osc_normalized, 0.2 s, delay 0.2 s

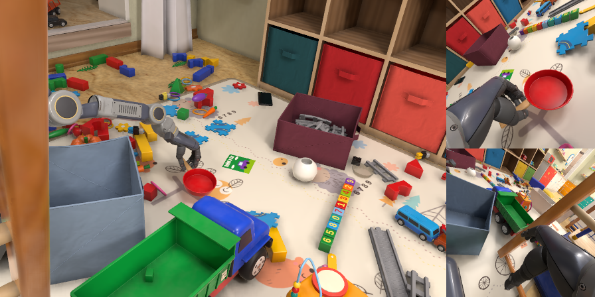R 356 26 355, 2 15 -99, 79 60 11, 96, tips 15 -12 123, 21 106 124, 4 106 125, -13 107 122, -28 104 102. L 288 737 98, 8 -2 -100, -42 -91 -1, 13, tips 14 -31 125, 22 -61 126, 4 -56 124, -12 -51 119, -28 -75 109. Camera 1129 -40 907, -56 63 -54, 72 69 7

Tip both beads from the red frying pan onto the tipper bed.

[0.000, 0.000, 0.000, 0.000, 0.000, 0.000, -1.00, 0.000, 0.000, 0.000, 0.000, 0.000, 0.000, 0.000, 0.000, 0.000, 0.000, 0.000, 0.000, 0.000, 0.000, 0.000, -0.011, -0.028, -0.118, 0.000, 0.000, 0.000, 1.00, 0.000, 0.000, 0.000, 0.000, 0.000, 0.000, 0.000, 0.000, 0.000, 0.000, 0.000, 0.000, 0.000, 0.000, 0.000]
